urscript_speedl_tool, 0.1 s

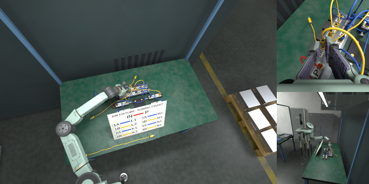R -7 1089 549, 49 71 51, 70 2 -71, 12. Base. Camera 1189, 7 90 43, 100 -8 0

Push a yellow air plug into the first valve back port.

speedl(in_tool([-0.034, 0.005, 0.033, 0.00, 0.00, 0.00]), a=5)
rq_move(255)
set_base([0.000, 0.000, 0.00])
